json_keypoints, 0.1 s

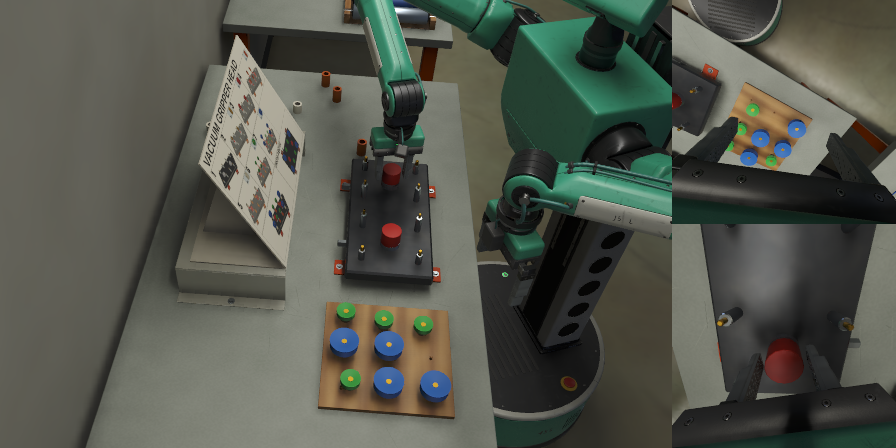R 429 -82 76, 1 -1 -100, 99 -13 1, 53. L 425 381 264, 0 0 -100, 0 100 0, 110. Base. Camera 945 1016 1151, -23 -65 -72, -96 28 5
{"right": {"points": [428.4, -81.5, 196.4, 393.0, -77.8, 76.1, 465.5, -87.0, 76.7]}, "left": {"points": [424.9, 381.7, 383.7, 424.6, 446.5, 263.6, 424.8, 316.5, 263.8]}, "base": [0.0, 0.0, 0.000]}

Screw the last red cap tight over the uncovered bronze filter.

{"right": {"points": [429.5, -82.4, 196.5, 395.3, -95.8, 76.5, 463.6, -69.4, 76.5]}, "left": {"points": [424.7, 381.6, 383.8, 424.6, 446.6, 263.7, 424.7, 316.6, 263.8]}, "base": [0.0, -0.1, 0.000]}
